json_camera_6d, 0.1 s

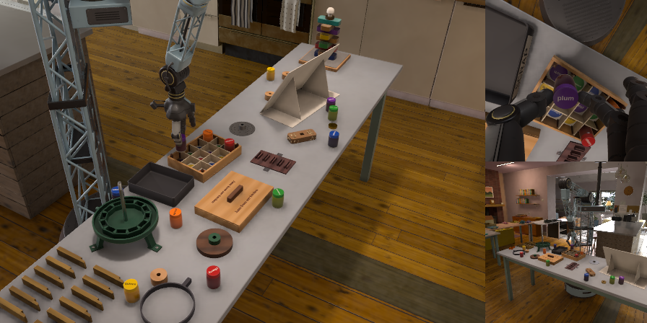R -241 -100 1934, 0 77 63, 12 -63 77, 36, tips 0 -32 176, 30 98 175, 0 28 178, -30 94 177. Base. Camera 1194, 1 -81 -59
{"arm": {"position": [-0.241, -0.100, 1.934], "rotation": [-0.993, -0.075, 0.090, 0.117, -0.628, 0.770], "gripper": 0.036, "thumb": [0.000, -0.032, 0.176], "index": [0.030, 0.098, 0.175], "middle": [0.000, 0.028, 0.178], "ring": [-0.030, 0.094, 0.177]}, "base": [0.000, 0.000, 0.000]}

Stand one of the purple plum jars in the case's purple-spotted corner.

{"arm": {"position": [-0.245, -0.091, 1.927], "rotation": [-0.993, -0.075, 0.090, 0.117, -0.624, 0.772], "gripper": 0.021, "thumb": [0.000, -0.024, 0.174], "index": [0.030, 0.098, 0.175], "middle": [0.000, 0.016, 0.175], "ring": [-0.030, 0.094, 0.177]}, "base": [0.000, 0.000, 0.000]}
